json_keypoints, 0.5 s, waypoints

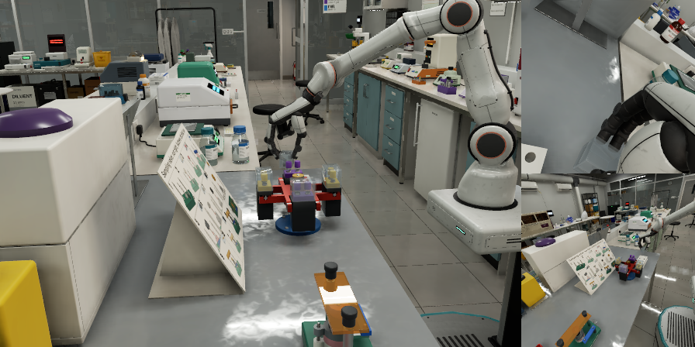R 595 -306 943, 1 1 -100, 93 -36 0, 34, tips 21 37 176, 34 92 178, 9 93 177, -14 59 81, -31 59 73. Base. Camera 839 1198 1374, -10 -94 -31, -99 11 -2
{"arm": {"points": [594.2, -307.5, 1063.1, 569.8, -296.5, 943.0, 620.5, -316.2, 943.3], "thumb": [21.3, 36.7, 176.2], "index": [34.1, 92.3, 177.9], "middle": [8.7, 92.6, 177.4], "ring": [-14.0, 58.6, 81.2], "little": [-30.7, 58.6, 73.1]}, "base": [0.0, 0.0, 0.000]}

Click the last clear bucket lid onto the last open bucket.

{"arm": {"points": [600.6, -246.2, 1170.8, 584.8, -233.4, 1050.9, 617.0, -256.7, 1050.7], "thumb": [25.3, 77.6, 162.1], "index": [31.1, 71.4, 170.9], "middle": [7.8, 72.8, 169.4], "ring": [-15.0, 61.1, 78.7], "little": [-30.2, 58.7, 72.5]}}
